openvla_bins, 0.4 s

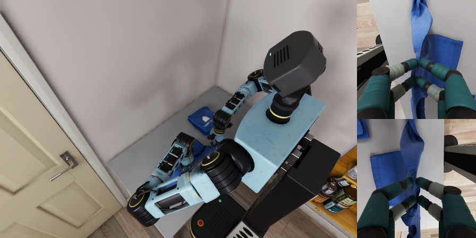R 209 140 1080, 2 65 76, 58 61 -53, 0, tips 19 -9 129, 19 6 128, -19 8 128, -19 -8 128. L 32 239 1000, 2 65 76, -59 -61 53, 0, tips 19 11 129, 19 -5 127, -19 -7 128, -19 7 128. Base. Camera 1146, -2 -65 -76

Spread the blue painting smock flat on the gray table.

124 109 112 138 122 133 0 128 128 128 128 128 128 128 128 128 128 128 128 124 109 112 138 123 132 0 128 128 128 128 128 128 128 128 128 128 128 128 128 128 128
